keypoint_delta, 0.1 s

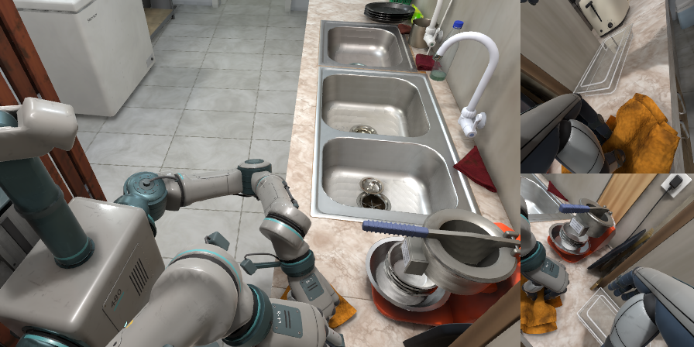R 44 514 175, -1 100 0, 100 1 3, 93, tips 15 -10 122, 21 103 119, 4 105 123, -13 105 119, -28 102 98. L 91 702 278, 0 100 -1, -55 1 84, 6, tips 20 -26 121, 21 -49 119, 4 -47 123, -13 -48 120, -27 -50 106. Camera 725, 0 71 71, 100 0 0

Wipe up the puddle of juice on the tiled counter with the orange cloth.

R501500501500500500500500500 L506503544503500495496500505t500468486i498517491m501510494r500500500l500500500
